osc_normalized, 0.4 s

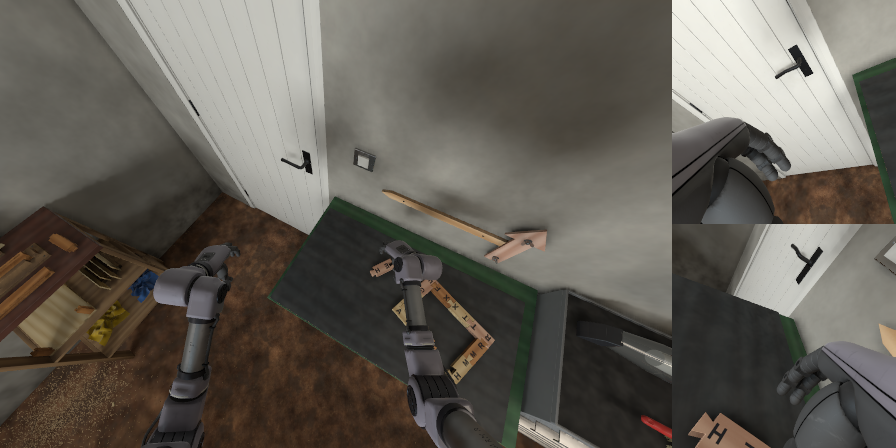R 499 -211 995, 0 0 -100, 90 43 0, 66, tips 15 6 125, 24 87 126, 5 87 126, -11 40 66, -27 38 59. L 429 330 1150, 0 0 -100, -100 0 0, 66, tips 15 -7 124, 24 -87 125, 5 -87 126, -11 -40 66, -27 -38 59. Base. Head 0 63. Camera 223 0 1846, 45 0 -89, 0 -100 0

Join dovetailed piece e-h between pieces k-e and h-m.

[-0.004, -0.011, -0.318, 0.000, 0.000, 0.000, -0.38, 0.000, 0.000, 0.000, 0.000, 0.000, 0.000, 0.000, 0.000, 0.000, 0.000, 0.000, 0.000, 0.000, 0.000, 0.000, 0.000, 0.000, 0.000, 0.000, 0.000, 0.000, -0.37, 0.000, 0.000, 0.000, 0.000, 0.000, 0.000, 0.000, 0.000, 0.000, 0.000, 0.000, 0.000, 0.000, 0.000, 0.000, 0.000, 0.000, 0.000, 0.000, 0.000]
